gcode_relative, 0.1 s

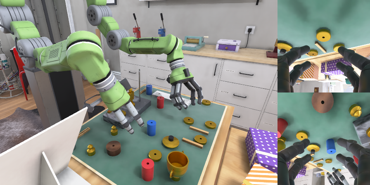R 558 -149 113, 23 36 -90, -84 54 0, 53, tips 19 -35 147, 18 35 147, -18 34 146, -18 -35 147. L 667 93 90, 51 -28 -81, 48 88 0, 55, tips 18 35 147, 18 -35 147, -18 -35 147, -18 35 147. Base. Camera 820 -488 424, -51 74 -45, 83 56 -1

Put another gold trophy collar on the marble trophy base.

T1 G91 G1 X0.0 Y0.0 Z0.0 A0.0 B0.0 C0.0 S54.1
T2 G91 G1 X3.9 Y-3.4 Z-7.1 A0.0 B0.0 C0.0 S54.9
